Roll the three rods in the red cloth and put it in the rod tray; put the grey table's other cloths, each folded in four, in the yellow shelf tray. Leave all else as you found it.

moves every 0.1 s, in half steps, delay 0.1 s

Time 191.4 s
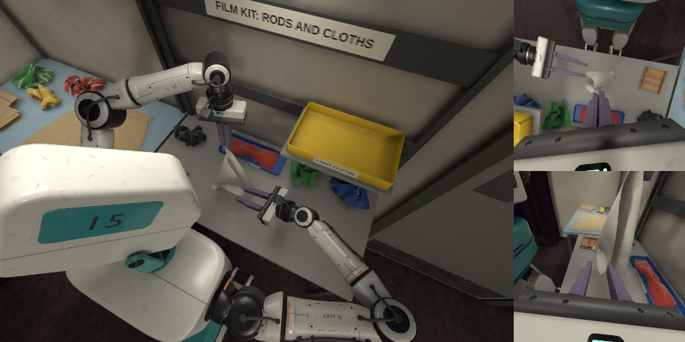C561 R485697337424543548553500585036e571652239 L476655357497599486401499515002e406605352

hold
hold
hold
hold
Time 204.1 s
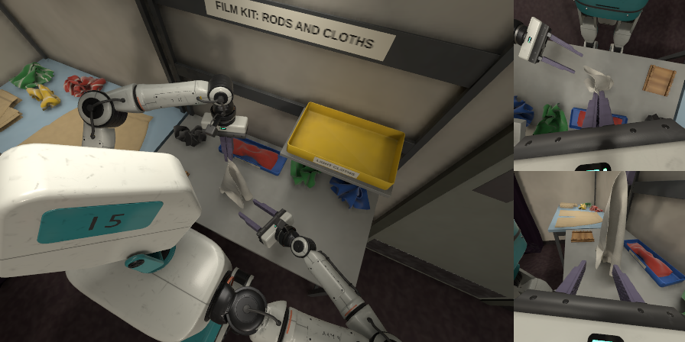C561 R490710328434542563571506570063e567659222 L476670357497599486401499515002e403609356

hold
hold
Re497508495
hold
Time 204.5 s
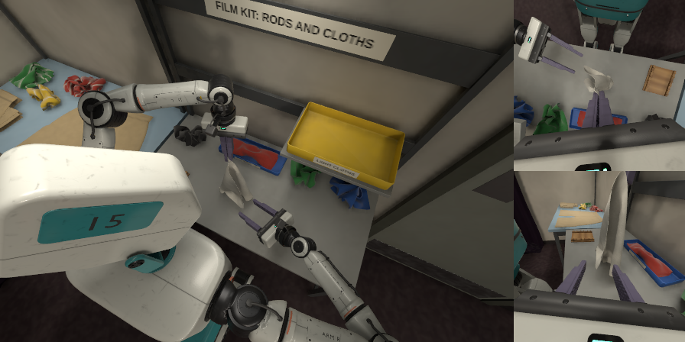C561 R490710328434541563571506570063e567661222 L476670357497599486401499515002e403609356

hold
Re497502496
Re497506495
Re495510497
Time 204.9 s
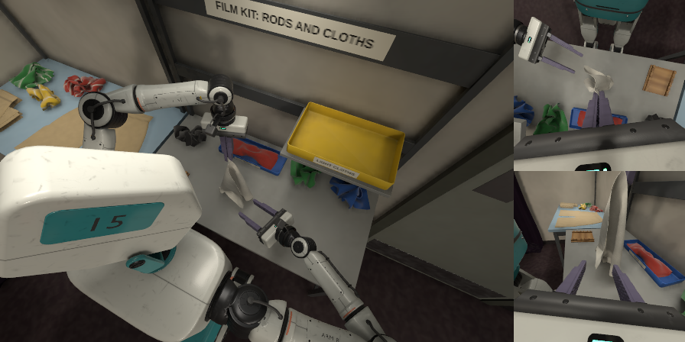C561 R490710328434541563571506570063e567662221 L476670357497599486401499515002e403610356

Re495514497
hold
Re497512495
R500498500
